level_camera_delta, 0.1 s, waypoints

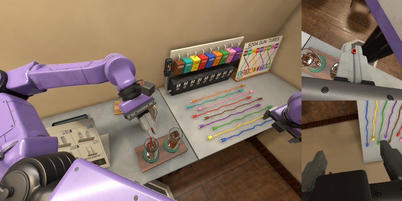R 503 422 207, 47 86 18, -35 0 94, 94. L 2 346 157, 44 71 -56, -79 0 -62, 5. Base. Head 20 51. Camera 1537, 0 78 63, 100 0 0

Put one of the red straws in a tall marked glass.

R500500500499500501500 L500502500500500500496 B500500500 E495500
